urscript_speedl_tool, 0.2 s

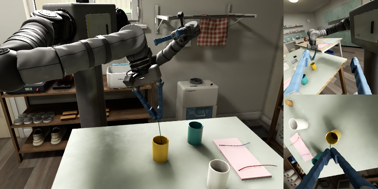R 45 329 614, 30 95 -10, -92 32 24, 0. L 118 137 1046, -66 7 -75, -69 36 63, 124. Camera 1279, -1 38 92, 100 2 0

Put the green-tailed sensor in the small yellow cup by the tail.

speedl(in_tool([0.006, 0.023, 0.075, 0.00, 0.00, 0.00]), a=5) # right
rq_move(255) # right
speedl(in_tool([0.000, 0.000, 0.000, 0.00, 0.00, 0.00]), a=5) # left
rq_move(0) # left
